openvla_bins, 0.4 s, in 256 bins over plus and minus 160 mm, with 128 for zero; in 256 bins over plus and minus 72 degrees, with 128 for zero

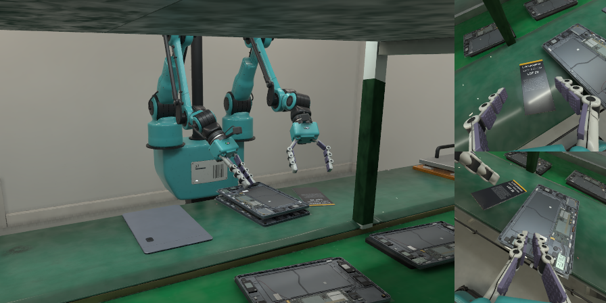R 62 93 1204, 54 76 -35, -69 17 -70, 12. L 266 55 1202, 9 87 -48, -99 3 -12, 100. Camera 403, 0 -97 -22

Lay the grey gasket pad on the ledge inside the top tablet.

128 127 128 128 128 128 29 128 128 128 128 128 128 220
